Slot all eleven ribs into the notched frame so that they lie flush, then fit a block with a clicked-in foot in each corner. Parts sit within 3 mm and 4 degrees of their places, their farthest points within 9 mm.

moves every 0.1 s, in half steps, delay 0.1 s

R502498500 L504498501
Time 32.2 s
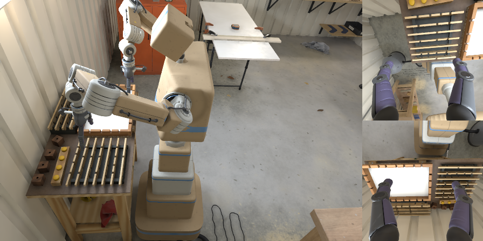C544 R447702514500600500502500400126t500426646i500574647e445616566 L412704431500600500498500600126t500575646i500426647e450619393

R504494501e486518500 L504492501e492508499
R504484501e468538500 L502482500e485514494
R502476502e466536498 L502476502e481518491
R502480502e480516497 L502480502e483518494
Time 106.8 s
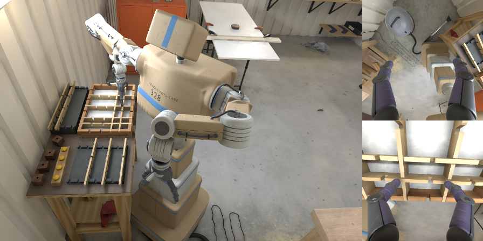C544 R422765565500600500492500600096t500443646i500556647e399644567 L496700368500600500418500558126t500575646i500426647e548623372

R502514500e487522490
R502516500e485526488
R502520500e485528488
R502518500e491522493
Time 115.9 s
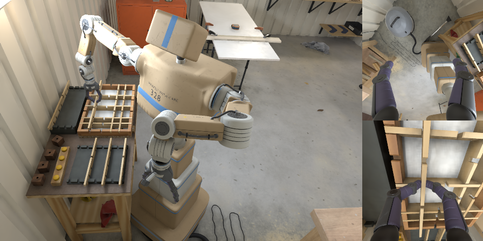C544 R381764555506600498599494508002t500492644i500510646e395640562 L496700368500600500418500558126t500575646i500426647e548623372

R502522500
hold
hold
hold
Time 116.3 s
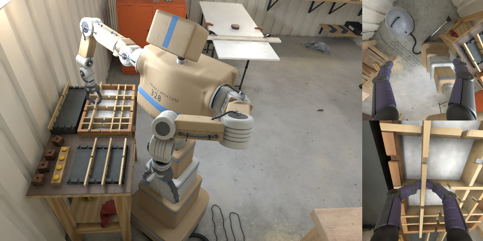C544 R381767555506600498599494508002t500492644i500510646e394643562 L496701368500600500418500558126t500575646i500426647e548623372

hold
hold
R502508500t500530480i500454464
R502520500t500531479i500454463
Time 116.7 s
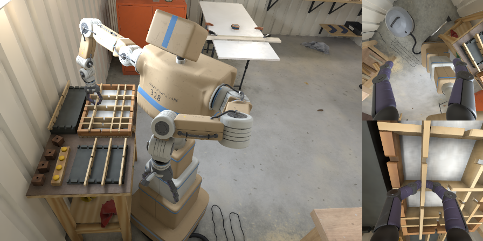C544 R381768555506600498599494508001t500492644i500510646e394644562 L496700368500600500418500558126t500575646i500426647e548623372

R502524500
R502524500
R502518500
R504520501
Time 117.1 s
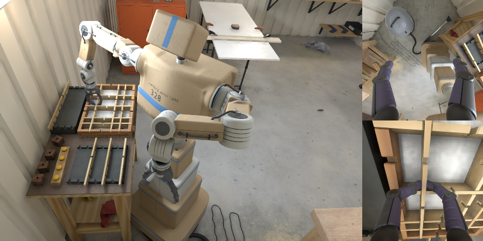C544 R381771555506600498600495508001t500493643i500511646e393647561 L496701367500600500418500558126t500575646i500426647e548623372

hold
hold
R504506501t500523487i500461475
R504494501t500508496i500485494
R504486501500500502500t500499500i500501500
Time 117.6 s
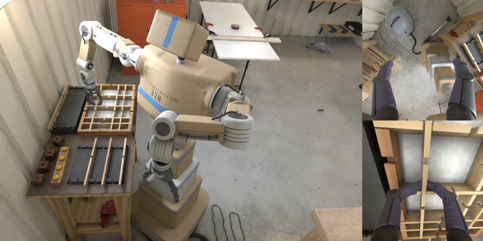C544 R380771555506600498600495508001t500493643i500511646e393647561 L496701368500600500418500558126t500575646i500426647e548623372

R506476497501500504500t500497500i500502500
R512458481503500506500t500496499i500504499
R522448458503500508500t500490501i500507499
R529464431501500506500t500490502i500507500
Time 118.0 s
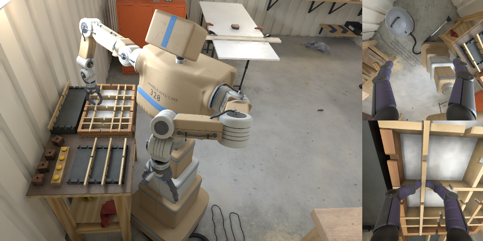C544 R381766553503600499600497508008t500489643i500514646e394642562 L495700368500600500418500558126t500575646i500426647e548623372

R534484412
R537496404
R537498404500500500500t500499501
R539498404
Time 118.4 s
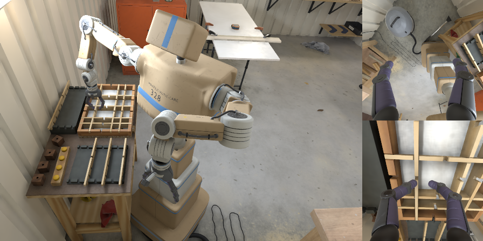C544 R387762536500600500600500508024t500480645i500520646e394642561 L496700368500600500418500558126t500575646i500426647e548623372

R539498402
R539498404
R539500402
R541500404
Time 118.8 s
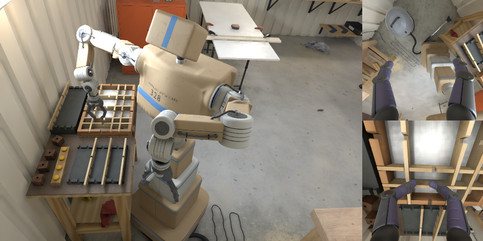C544 R395762515500600500600500508025t500479646i500521646e389656556 L496700368500600500418500558126t500575646i500426647e548623372

R543498405500502500500e479588417
R548498407e481574399
R552498410e483556383
R559500415e488540373
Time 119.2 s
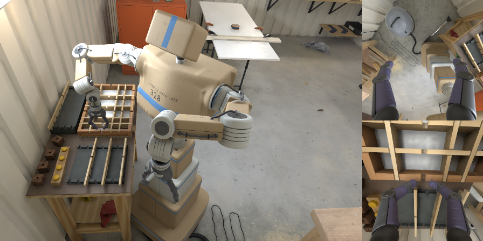C544 R405762491500600499600500507025t500479646i500521646e383677533 L496700368500600500418500558126t500575646i500426647e548623372

R565500418e495524366
R573498421e504510361
R576498425e514498363
R576498429e523488366
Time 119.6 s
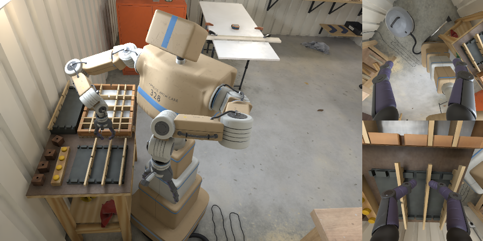C544 R418763474500600500600500508025t500479646i500521646e383680505 L496700368500600500418500558126t500575646i500426647e548623372

R578498427e536480365
R576496429e547472373
R571498435500502500500e551466390
R562506445e552470410
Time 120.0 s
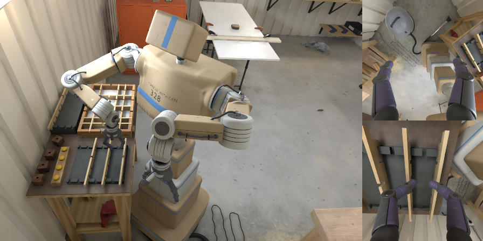C544 R432763460500600500600500507025t500479646i500521646e389676483 L496700368500600500418500558126t500575646i500426647e548623372

R548514458e542480437
R527518477e526494467
R511516493
R502510500
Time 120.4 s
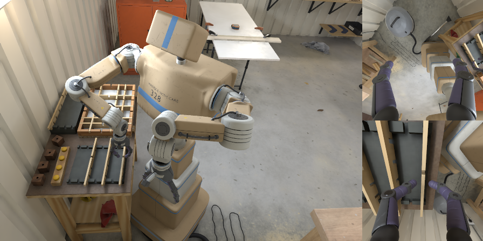C544 R442766450499600500600501506025t500479646i500521646e399672468 L496701367500600500418500558126t500575646i500426647e548623372

hold
hold
hold
hold
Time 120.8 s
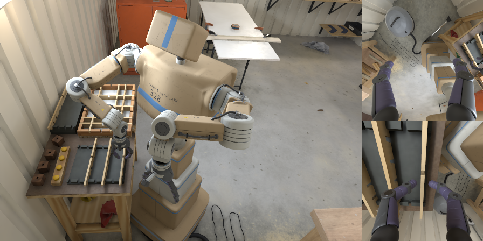C544 R442767450500600500600500506025t500479646i500521646e399673468 L496700368500600500418500558126t500575646i500426647e548623372

hold
hold
R501498504
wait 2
R500498502
hold
R500500502t500505500i500496500
R500512500
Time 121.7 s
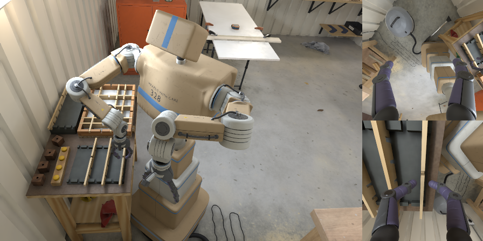C544 R442767450500600500600500507025t500479646i500521646e399673469 L496700368500600500418500558126t500575646i500426647e548623372

R500524500t500505500i500496500
R500524500t500505500i500496500
R502518502t500505500i500496500
R502510502t500505500i500496500
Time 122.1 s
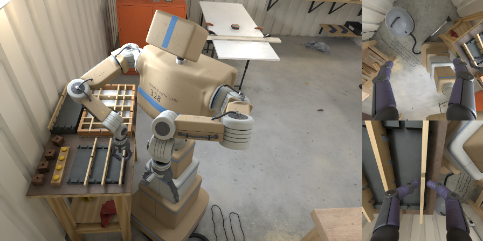C544 R442772450500600500600500507014t500486646i500516646e400676469 L496700368500600500418500558126t500575646i500426647e548623372

Rt500505500i500496500
Rt500505500i500496500
Rt500501500i500499500
Rt500512493i500482491
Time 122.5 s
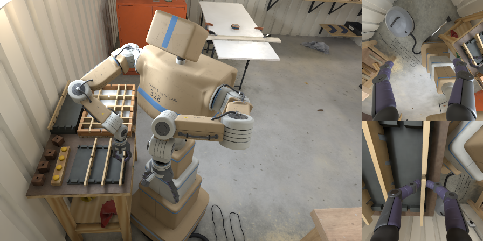C544 R442773450500600500600500507006t500490647i500513647e400677469 L496700368500600500418500558126t500575646i500426647e548623372

R502496502t500524485i500466479
R502486502t500531479i500457468
R502470502
R500450502t500529481
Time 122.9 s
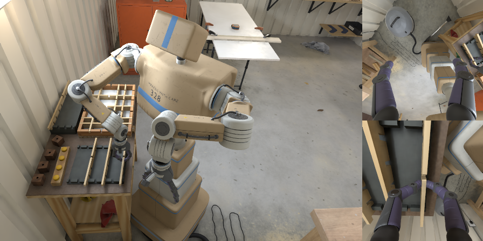C544 R442772450500600500600500506002t500493645i500512646e400676469 L496700368500600500418500558126t500575646i500426647e548623372

R498434504500498500500e489444491
R483434520500490500500e478428501
R465444540502478498500
R444466559502466498500
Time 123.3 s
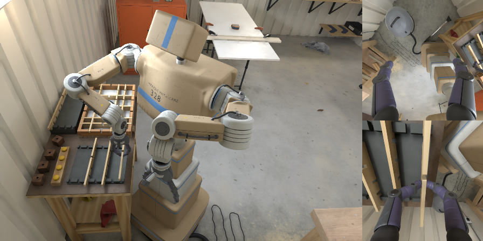C544 R439759452500600500599500512002t500493645i500511646e395663471 L496701367500600500418500558126t500575646i500426647e548623372

R432488574502458498500
R427498579500456498500
R425498579500456500500
R425498581502454500500
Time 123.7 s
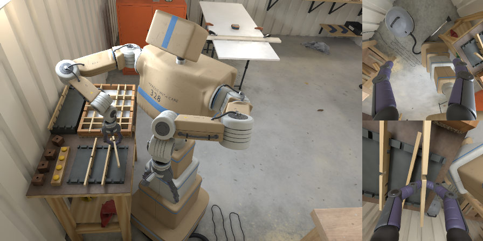C544 R427757465502600500593498537002t500493645i500511646e385661486 L496700368500600500418500558126t500575646i500426647e548623372

R427498579502454500500
R431496580502454500500
R433496584502452500500
R442498589500452500500
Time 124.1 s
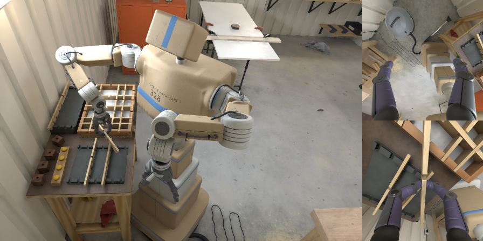C544 R411757482502600501576498565002t500493645i500511646e378659514 L496700368500600500418500558126t500575646i500426647e548623372

R451498595500452500500
R463498598502452500500
R473496603502452500500
R484496605502454500500
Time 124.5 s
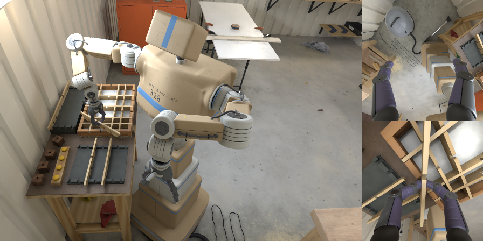C544 R399757505502600503545497589002t500493645i500511646e385658549 L496700368500600500418500558126t500575646i500426647e548623372

R492498606502452500500
R505498603502452502500
R515496599502456502500
R525498584502462500500
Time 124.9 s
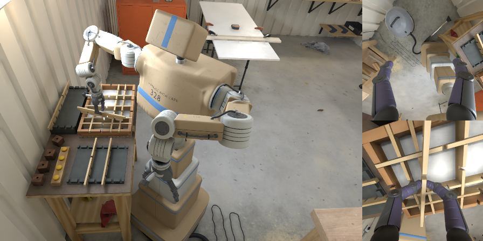C544 R398757525501600503516497599002t500493645i500511646e398657567 L496700368500600500418500558126t500575646i500426647e548623372

R530502566502468500500e564494549
R521508541502478500500
R512510520
R505506507502496500500
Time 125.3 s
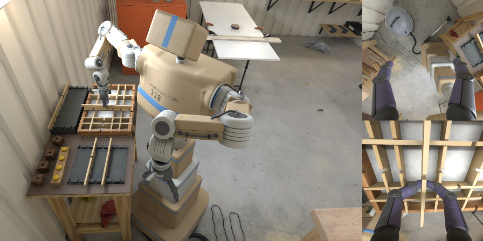C544 R403758539500600505494495600002t500493645i500511646e411656579 L496700368500600500418500558126t500575646i500426647e548623372

hold
R502498500
hold
hold
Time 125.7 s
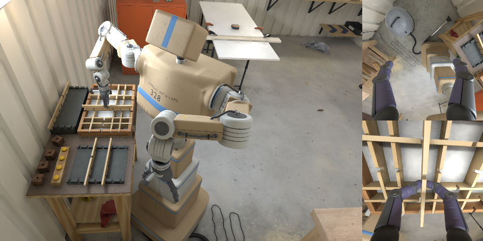C544 R403759540500600505492495600002t500493645i500511646e411656579 L496700368500600500418500558126t500575646i500426647e548623372

hold
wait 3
R504496499
R504496497500500502500
R502498496
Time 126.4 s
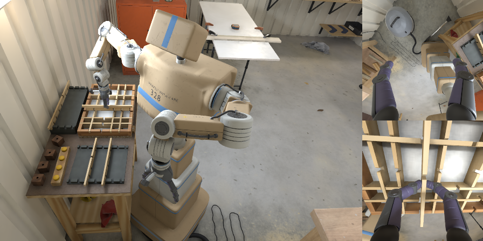C544 R403759540500600505492495600002t500493645i500511646e411656578 L496700368500600500418500558126t500575646i500426647e548623372

R502502498
R504518501
R504536501t500528482i500457468
R502536500e471506474
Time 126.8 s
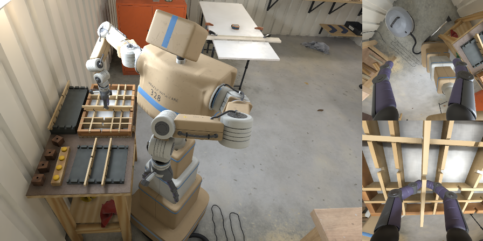C544 R403761539499600505492495600002t500493645i500511646e410657578 L496700368500600500418500558126t500575646i500426647e548623372

R502528500e471498478
R502516502e482498486
Rt500528481i500458470e493504491
hold
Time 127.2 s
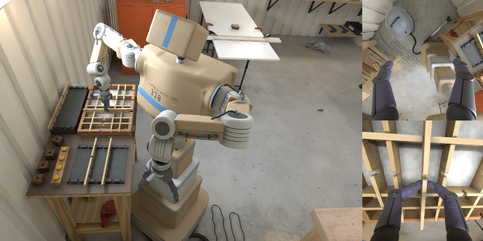C544 R403766539499600506492494599001t500494644i500512645e405657574 L496701368500600500418500558126t500575646i500426647e548623372

hold
R502518500t500529480i500456467
R502526500t500530479i500454465
R502526500e469500474
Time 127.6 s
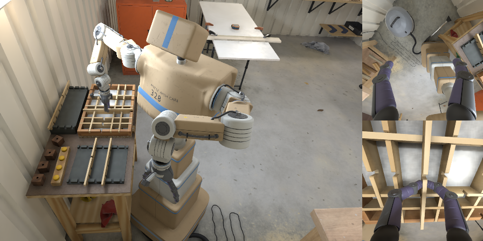C544 R403768539499600506492494600001t500494644i500512645e405657574 L496700368500600500418500558126t500575646i500426647e548623372

R502518500
R502518502t500530479
R500518502
Re480500481
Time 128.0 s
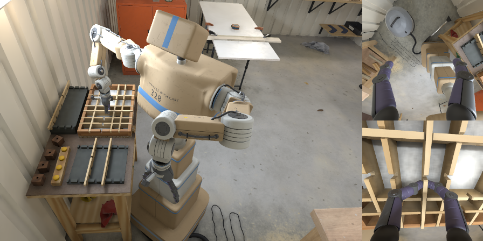C544 R404771539499600506492494599001t500495643i500513645e401657571 L496701367500600500418500558126t500575646i500426647e548623372

R501514504
hold
hold
hold
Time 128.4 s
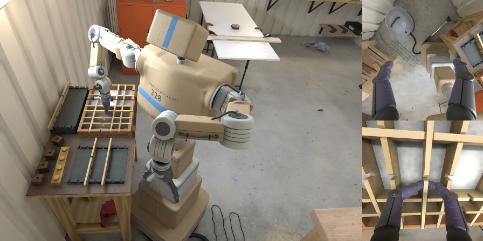C544 R404771539498600506492494599001t500496642i500514645e400657569 L496701367500600500418500558126t500575646i500426647e548623372

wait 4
R502506502t500523486i500459474
R502500502t500509495i500482493
R502500502t500499500i500500501
R502498502t500497500i500502500
R502490500498500500500t500496500i500504500
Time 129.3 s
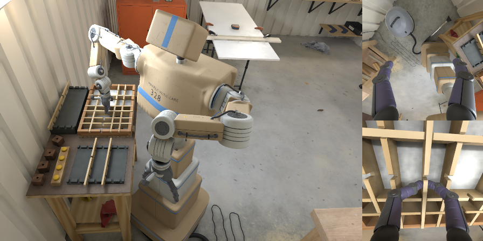C544 R403771539499600505492494600005t500494643i500515647e400657570 L496700368500600500418500558126t500575646i500426647e548623372

R502478500496502499500t500480502i500515500e512486514
R504462501492512499500t500466502i500529499e525474523
R506454503490526499500t500472502i500522500e533468528
R505468505494552499500t500484501e526478519
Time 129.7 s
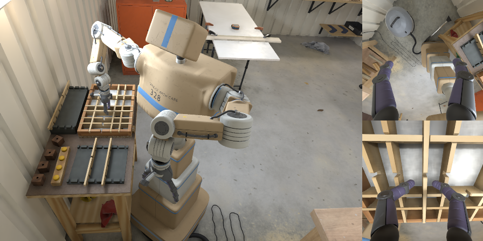C544 R403766539500600502498498600049t500468645i500534647e404654573 L496700368500600500418500558126t500575646i500426647e548623372

R504488502498572500500i500503500e509498507
R504500502500580500500
R506500503500584500500
R506500503500584500500
